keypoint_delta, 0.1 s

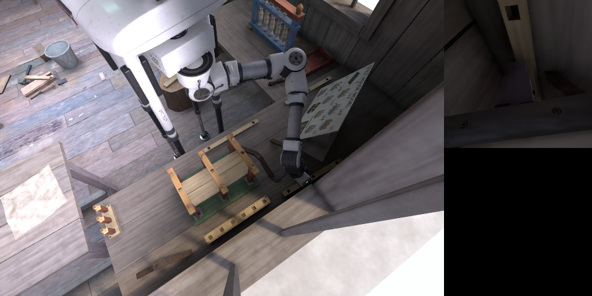R 303 920 253, 40 90 -18, -45 36 82, 0. Base. Camera 956, -6 90 43, 100 6 0

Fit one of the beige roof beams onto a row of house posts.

R520477507513494489482511545 B500500500
